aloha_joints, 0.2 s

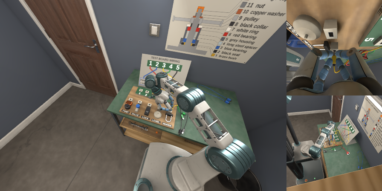R joints 49 -98 64 48 -57 115 160, 426 128 80, -8 -64 -76, 67 -60 44, 18, tips 0 -18 158, 19 0 157, 0 18 158, -18 0 157. Torso joints 561. Base. Head 20 52. Camera 11 188 706, 58 21 -79, 33 -94 0
[0.847, -1.709, 1.112, 0.829, -0.996, 2.009, 2.792, 0.11, 0.000, -0.018, 0.158, 0.019, 0.000, 0.157, 0.000, 0.018, 0.158, -0.018, 0.000, 0.157, 0.561, 0.000, 0.000, 0.000, 0.341, 0.909]

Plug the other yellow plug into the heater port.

[0.838, -1.701, 1.068, 0.859, -0.969, 2.016, 2.763, 0.02, 0.000, -0.019, 0.158, 0.019, 0.000, 0.158, 0.000, 0.002, 0.150, -0.004, 0.000, 0.151, 0.561, 0.000, 0.000, 0.000, 0.340, 0.908]
